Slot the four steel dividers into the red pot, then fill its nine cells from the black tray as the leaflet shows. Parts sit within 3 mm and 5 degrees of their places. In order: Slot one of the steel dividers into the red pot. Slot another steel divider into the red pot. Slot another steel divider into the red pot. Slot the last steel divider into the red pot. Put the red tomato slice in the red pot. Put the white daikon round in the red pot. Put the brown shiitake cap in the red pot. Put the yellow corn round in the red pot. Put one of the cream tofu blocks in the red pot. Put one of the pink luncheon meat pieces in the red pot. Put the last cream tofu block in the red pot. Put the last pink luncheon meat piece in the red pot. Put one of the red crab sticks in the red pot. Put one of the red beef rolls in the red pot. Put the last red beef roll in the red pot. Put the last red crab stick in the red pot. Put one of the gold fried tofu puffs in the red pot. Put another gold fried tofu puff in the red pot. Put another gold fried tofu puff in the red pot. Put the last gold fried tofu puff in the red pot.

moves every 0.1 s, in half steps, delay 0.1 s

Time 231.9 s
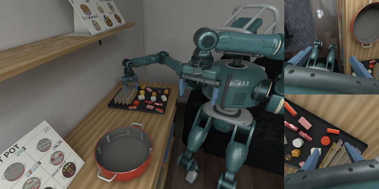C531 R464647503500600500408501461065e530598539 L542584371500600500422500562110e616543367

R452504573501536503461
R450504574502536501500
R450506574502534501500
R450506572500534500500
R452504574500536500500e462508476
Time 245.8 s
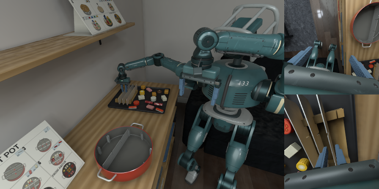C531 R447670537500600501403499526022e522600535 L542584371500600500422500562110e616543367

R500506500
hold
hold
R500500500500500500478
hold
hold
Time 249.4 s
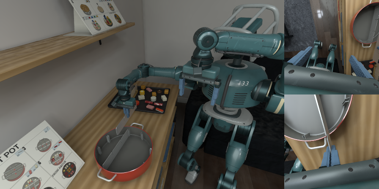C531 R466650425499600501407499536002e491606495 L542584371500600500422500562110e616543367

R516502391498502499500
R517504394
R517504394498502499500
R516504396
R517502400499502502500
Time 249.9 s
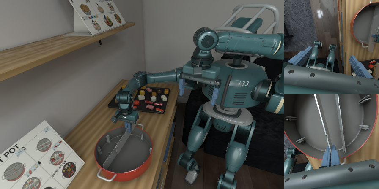C531 R470652396500600500407500538002e487610469 L542584371500600500422500562110e616543367

R514500414499502502500
R510500440
R505500468
R502500488
R501498498
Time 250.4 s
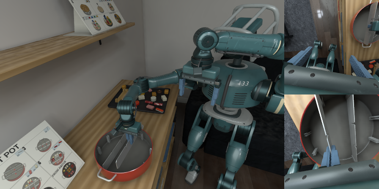C531 R473652381499600500408499539002e488610455 L542584371500600500422500562110e616543367

R500498500
hold
R500508500
R500528500503502499500
R499540502
R498536499
R500530500
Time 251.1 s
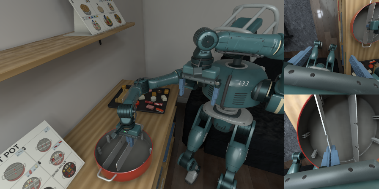C531 R473658381500600501408500539002e488612455 L542584371500600500422500562110e616543367

R500532500
R500536500
R500538500
R500538500
R500534500
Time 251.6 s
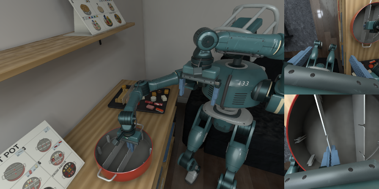C531 R473668381500600501408500539002e489617455 L542584371500600500422500562110e616543367

R500526500
R500512500
hold
hold
R501502503502500501520
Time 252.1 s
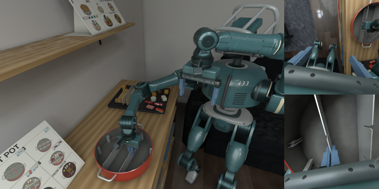C531 R472672381500600500408500539002e489618455 L542584371500600500422500562110e616543367

hold
hold
hold
R501496498
R500474500
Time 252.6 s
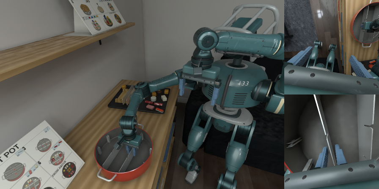C531 R473673381499600501408499539022e489618455 L542584371500600500422500562110e616543367

R500452500
R497438501
R497438509e494468511
R495444528
R493454551
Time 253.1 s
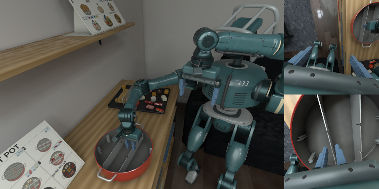C531 R472659383499600500408499539022e488611458 L542584371500600500422500562110e616543367

R490466575498498499500
R486476592
R486486603501496498500
R486492605
R486496605
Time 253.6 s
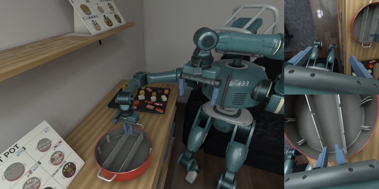C531 R469652406499600500407499537022e487609481 L542584371500600500422500562110e616543367

R485498607500498500500
R485500607500496500500
R486498605
R486498605503498499500
R486498605502498501500
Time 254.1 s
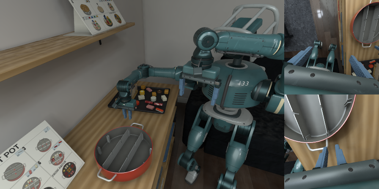C531 R465652434499600500406499535022e495605506 L542584371500600500422500562110e616543367

R486500605500496500500
R486498605
R485498607
R486498605500498500500
R486500605500496500500
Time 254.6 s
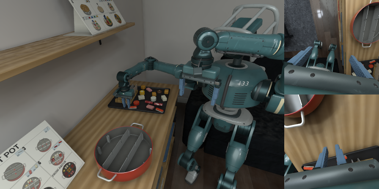C531 R461651463499600500406499533022e509599524 L542584371500600500422500562110e616543367

R485498607e549490544
R486498605502498501500
R486498605502498501500
R486500605500496500500
R486500605
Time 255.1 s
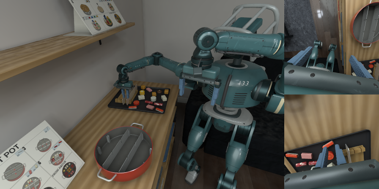C531 R456651492499600500405499530022e521595534 L542584371500600500422500562110e616543367

R486498605500498500500
R486498603
R486498605502498501500e516502510
R486498605502496501500e511504506
R485498601e506502502
